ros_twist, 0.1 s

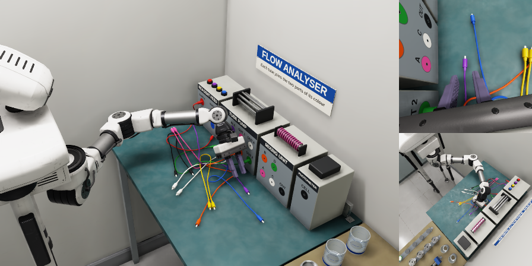R 816 -67 58, 4 -62 -78, -100 -7 1, 27. Base. Camera 150 -954 1028, 40 71 -58, 87 -49 0

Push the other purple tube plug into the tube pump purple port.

twist: {linear: {x: 0.016, y: -0.125, z: -0.075}, angular: {x: 0.00, y: 0.00, z: 0.00}}
gripper: {position: 0.027}
cmd_vel: {linear: {x: 0.000, y: 0.000}, angular: {z: 0.00}}
